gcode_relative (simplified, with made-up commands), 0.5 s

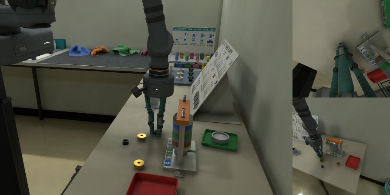R 561 64 16, -1 0 -100, 100 0 -1, 19. Base. Camera 658 -694 429, -17 92 -36, 98 18 1

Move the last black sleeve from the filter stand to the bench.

G91 G1 X0.2 Y0.2 Z-1.9 A0.0 B0.0 C0.0 S30.0
